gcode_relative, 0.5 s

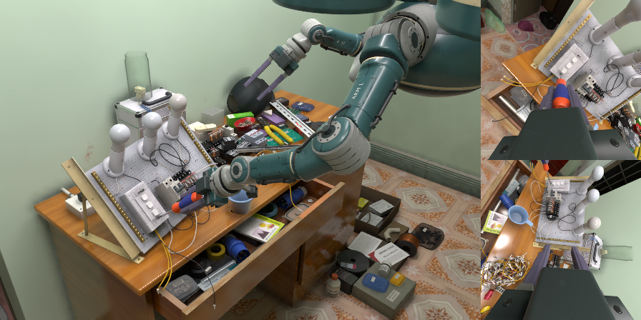R 439 96 431, 43 57 -69, 75 19 63, 42. L 352 457 271, 74 13 -66, 60 -56 57, 25. Camera -317 1025 909, 56 -65 -51, -75 -66 0

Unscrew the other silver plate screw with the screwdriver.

T2 G91 G1 X1.3 Y-0.6 Z1.3 A40.4 B22.4 C-34.9 S0.0
